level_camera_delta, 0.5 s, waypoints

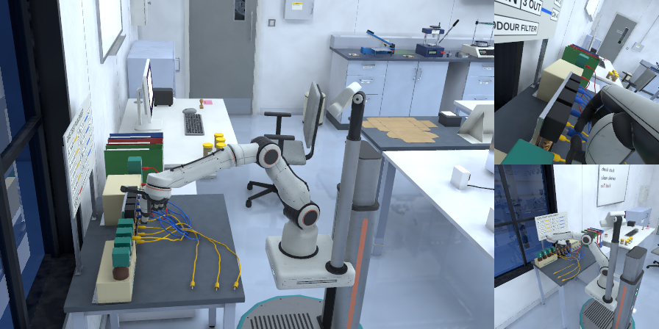R -359 960 1653, -24 96 12, -7 -14 99, 0, tips 24 53 154, 26 80 156, 9 64 89, -14 61 80, -31 59 72. Base. Camera 1109, 2 40 92, 100 -4 0

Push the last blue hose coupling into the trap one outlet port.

R495499499500500500500t504522488i505479487m500500500r499500500l501500500 B500500500
